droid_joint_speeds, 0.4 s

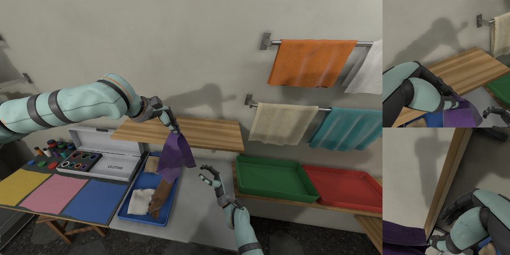R joints 1 -5 -17 88 133 -37 -4, 433 20 294, 12 89 45, 99 -10 -7, 28, tips 13 19 104, 18 60 105, 3 60 105. L joints 75 74 -50 129 97 -77 111, 418 114 506, 0 -50 -86, -100 -1 0, 0, tips 14 -33 106, 18 -43 106, 3 -37 105. Torso joints 401. Base. Head 9 36. Camera 84 14 769, 80 12 -59, 15 -99 0

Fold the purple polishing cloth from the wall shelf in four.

[0.04, 0.11, -0.16, 0.12, 0.08, 0.23, -0.09, 0.65, 0.000, 0.000, 0.000, 0.000, 0.000, 0.000, 0.000, 0.000, 0.000, 0.00, 0.00, 0.00, 0.00, 0.01, 0.00, 0.00, 1.00, 0.000, 0.000, 0.000, 0.000, 0.000, 0.000, 0.000, 0.000, 0.000, -0.002, 0.000, 0.000, 0.000, 0.00, 0.00]
